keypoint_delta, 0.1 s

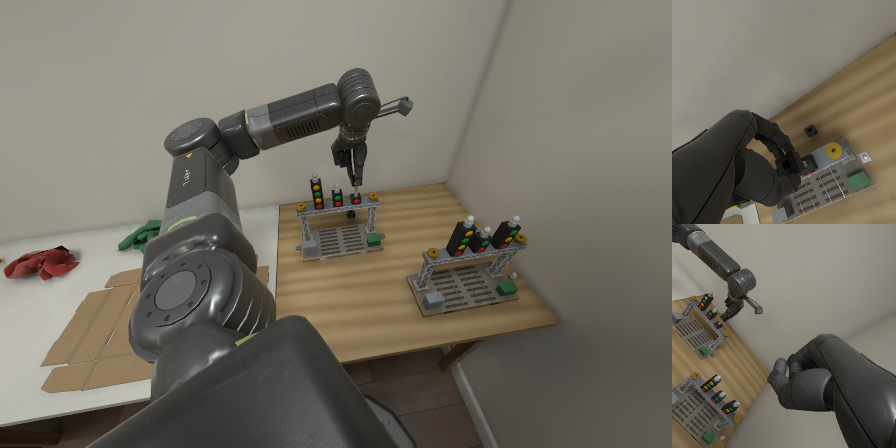R 313 16 201, 5 97 22, -40 -18 90, 0, tips 35 65 102, 20 42 64, 6 40 64, -10 38 59, -22 38 54. L 34 352 516, 4 98 -21, 20 -21 -96, 22, tips 16 -28 124, 24 -64 126, 7 -64 125, -10 -43 56, -22 -42 51. Base. Head 52 43. Camera 589, -4 71 70, 100 6 0

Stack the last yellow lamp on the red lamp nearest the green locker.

R500500500500500500500500500t500500500i500500500m500499500r500499500l500500500 L500503499497504515503497486t503479493i498511497m499509497r500500500l501501501 B500500500
